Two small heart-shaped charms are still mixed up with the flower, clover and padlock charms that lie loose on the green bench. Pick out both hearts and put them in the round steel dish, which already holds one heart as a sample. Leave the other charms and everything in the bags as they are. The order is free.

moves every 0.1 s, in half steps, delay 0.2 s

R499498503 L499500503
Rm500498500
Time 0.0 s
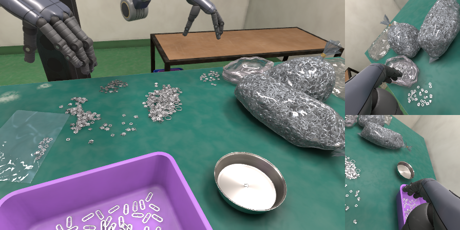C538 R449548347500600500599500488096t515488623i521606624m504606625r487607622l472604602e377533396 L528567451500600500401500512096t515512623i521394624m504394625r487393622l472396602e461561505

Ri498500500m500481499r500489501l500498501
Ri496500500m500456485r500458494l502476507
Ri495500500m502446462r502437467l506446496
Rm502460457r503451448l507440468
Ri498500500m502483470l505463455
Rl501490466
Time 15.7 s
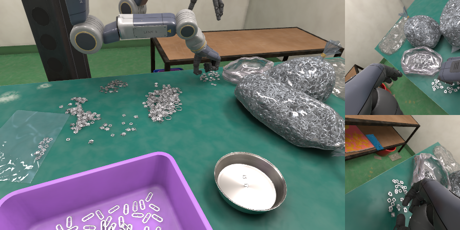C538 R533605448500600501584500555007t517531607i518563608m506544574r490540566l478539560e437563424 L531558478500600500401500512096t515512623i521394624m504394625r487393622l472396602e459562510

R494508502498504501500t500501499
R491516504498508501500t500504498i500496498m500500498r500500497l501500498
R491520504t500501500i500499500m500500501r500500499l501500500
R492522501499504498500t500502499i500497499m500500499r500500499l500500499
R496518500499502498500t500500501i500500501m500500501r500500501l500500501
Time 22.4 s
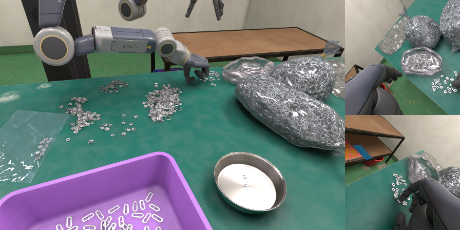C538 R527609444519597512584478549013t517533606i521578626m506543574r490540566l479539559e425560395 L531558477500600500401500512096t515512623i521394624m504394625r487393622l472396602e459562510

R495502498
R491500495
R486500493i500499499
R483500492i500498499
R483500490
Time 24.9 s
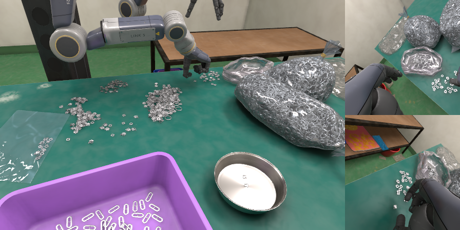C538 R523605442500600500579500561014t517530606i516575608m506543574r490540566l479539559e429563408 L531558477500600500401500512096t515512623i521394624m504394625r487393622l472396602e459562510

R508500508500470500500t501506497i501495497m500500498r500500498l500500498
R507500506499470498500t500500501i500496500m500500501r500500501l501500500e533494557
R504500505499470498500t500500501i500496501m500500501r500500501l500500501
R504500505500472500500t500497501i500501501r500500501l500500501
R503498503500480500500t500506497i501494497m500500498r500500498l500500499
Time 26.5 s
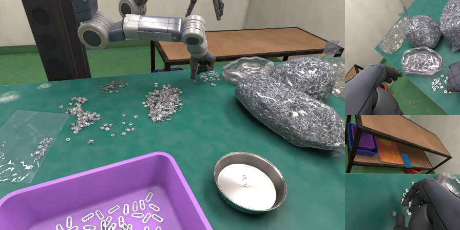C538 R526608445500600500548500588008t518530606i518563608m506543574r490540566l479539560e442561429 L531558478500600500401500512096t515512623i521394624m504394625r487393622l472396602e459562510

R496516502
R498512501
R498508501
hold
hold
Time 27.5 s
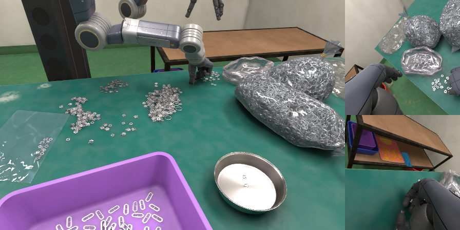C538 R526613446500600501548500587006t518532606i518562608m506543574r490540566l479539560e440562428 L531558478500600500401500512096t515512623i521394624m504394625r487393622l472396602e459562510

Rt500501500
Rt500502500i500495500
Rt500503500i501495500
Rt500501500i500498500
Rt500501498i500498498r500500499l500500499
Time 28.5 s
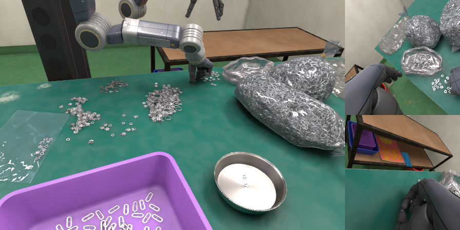C538 R526613446500600500549500587000t517536606i519556607m506543572r490540564l479539557e440562428 L531559478500600500401500512096t515512623i521394624m504394625r487393622l472396602e459562510

R498480501m500500497r500500497l500500498
R498480501
R498486501m500500497r500501498l500501498
hold
hold
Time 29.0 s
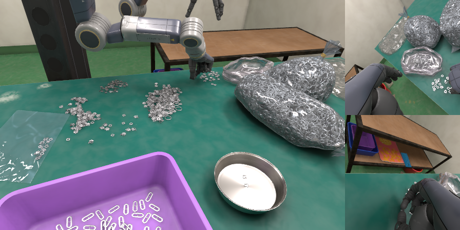C538 R526608446500600500548500587000t517536606i519556608m506543567r490540560l479539554e440562428 L531558478500600500401500512096t515512623i521394624m504394625r487393622l472396602e459562510

R502486484t501503499i500496498m500501499r500501499l500501499
R505474465500504500500
R505462446500512500500e514496513
R507456431498518501500e516496513
R509464420498526501500e518498505
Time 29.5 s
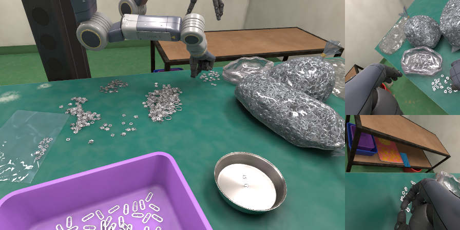C538 R526605443500600500549500587000t518536606i519556608m506544565r490541558l478541552e442561429 L531558478500600500401500512096t515512623i521394624m504394625r487393622l472396602e459562510

R509476411500534500500e516498502
R510486406500536500500
R512494406500536500500
R512498406500538500500
R512500406498538501500
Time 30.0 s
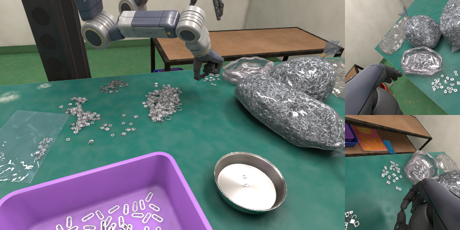C538 R529597420499600500570500571000t518535606i519555608m506544564r490541558l478541552e446561430 L531558478500600500401500512096t515512623i521394624m504394625r487393622l472396602e459562510

R512498408497536499500e540490507
R512498408499536498500e545488504
R512498406499538498500e549486498
R512498406497538499500
R512496406498536501500
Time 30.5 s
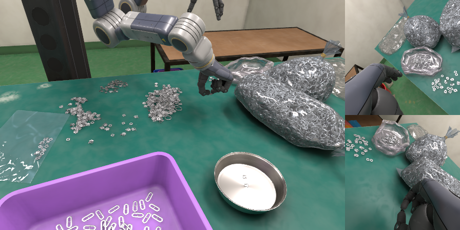C538 R532596394500600501591500542000t518535606i519555608m506544564r490541558l478541552e456559430 L531558477500600500401500512096t515512623i521394624m504394625r487393622l472396602e459562510

R512496406500536500500
R511496408499538498500
R511498408497538499500e551476478
R512498406497538499500
R512496406497536499500
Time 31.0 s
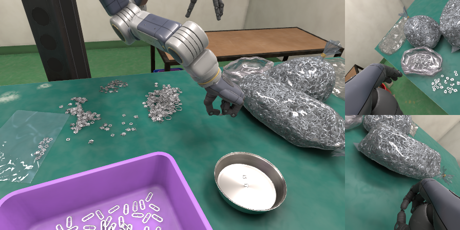C538 R536596368500600501600500508000t518535606i519555608m506544564r490541558l478541552e470554426 L531558477500600500401500512096t515512623i521394624m504394625r487393622l472396602e459562510

R512496408498536501500
R512496408500536500500
R511496408499530498500e543468449
R511500408497522499500e537466440
R511514415497512499500e525468431
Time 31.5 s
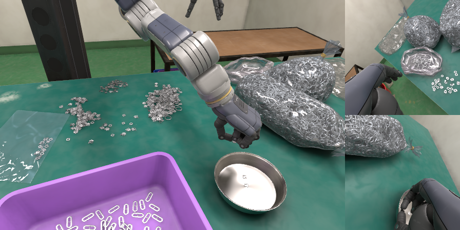C538 R539596342500600501596501474000t518535606i519555608m506544564r490541558l478541552e483547415 L531558477500600500401500512096t515512623i521394624m504394625r487393622l472396602e458562511

R509528424e512474427
R504540455498502501500
R501546482
R500540500
R497528503
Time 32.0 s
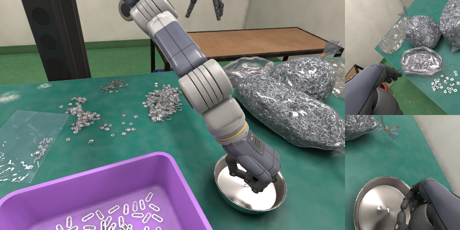C538 R542600321500600500593500463000t518535606i519555608m506544564r490541558l478541552e489539398 L531559477500600500401500512096t515512623i521394624m504394625r487393622l472396602e458562511

R498518505
R499512503
hold
hold
hold
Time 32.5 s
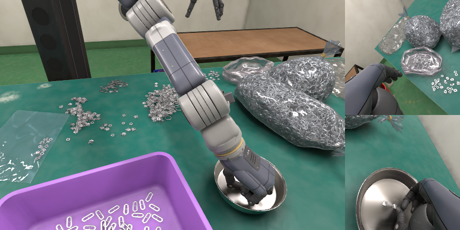C538 R542610320500600500593500463000t518535606i519555608m506544564r490541558l478541552e487540396 L531558477500600500401500512096t515512623i521394624m504394625r487393622l472396602e459562510

hold
hold
R498500505
hold
hold
hold
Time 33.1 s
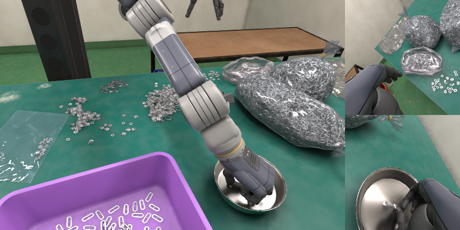C538 R542610320500600500593500463000t518535606i519555608m506544564r490541558l478541552e487540396 L531558477500600500401500512096t515512623i521394624m504394625r487393622l472396602e459562510

Rr500501500
Rt500501500i500499500
Rt500499500i500501500r500499500
Rt500498500i500502500r500499500
Rt500496501i499504500
Rt500497500
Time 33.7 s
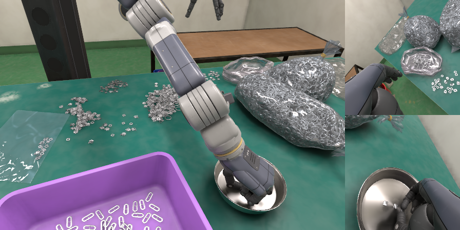C538 R542610320500600500593500463000t518535607i519555608m506544564r490542558l478541552e487540396 L531558477500600500401500512096t515512623i521394624m504394625r487393622l472396602e459562510

hold
hold
Ri500502501
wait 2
R499470503t499492501i498512501m500499504r500500502l500499502
R499440503t499485502i497523500m500500506r500500504l500499504
R494414507t498486501i498518499m500500506r500499503l500499503e518488523
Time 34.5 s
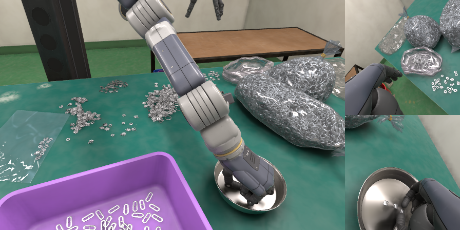C538 R542609321500600500593500463006t518532606i518560608m506544565r490541558l478541552e487540396 L531558477500600500401500512096t515512623i521394624m504394625r487393622l472396602e459562510

R483404516i499508499m500500505e517490530
R465412535t498497499m500500504r500500502l500500502e505504546
R445428554t499499499i500499500r500500502e490520557
R433446566t500499499i500499500e477528562
R432460569r500500502l501500502e471530558
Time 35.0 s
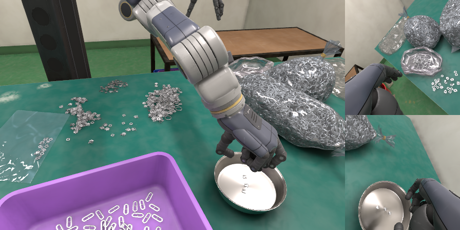C538 R537587326500600499593500463030t515516607i516579607m506544573r491540562l478540556e489540404 L531558477500600500401500512096t515512623i521394624m504394625r487393622l472396602e458562510

R444472557e471524545
R458480540r500500502e480516528
R476490521l500499501
hold
hold
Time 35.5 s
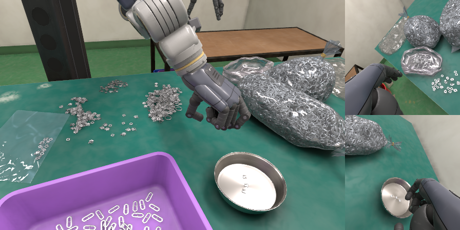C538 R523578340500600499593500463030t516516607i516579607m506544574r491540565l479540559e482547418 L531558477500600500401500512096t515512623i521394624m504394625r487393622l472396602e459562510

hold
hold
hold
hold
hold
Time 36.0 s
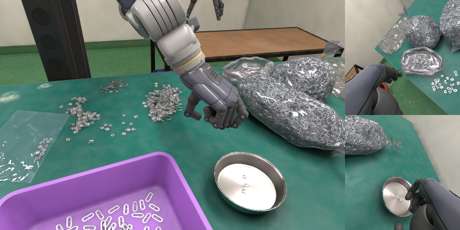C538 R522578340500600500593500463030t516516607i516579607m506544574r491540565l479539559e482547419 L531558477500600500401500512096t515512623i521394624m504394625r487393622l472396602e459562510

hold
hold
hold
hold
hold
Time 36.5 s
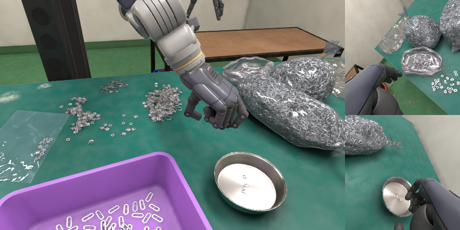C538 R522578340500600500593500463030t516516607i516579607m506544574r491540565l479539559e482547419 L531558477500600500401500512096t515512623i521394624m504394625r487393622l472396602e459562510

done
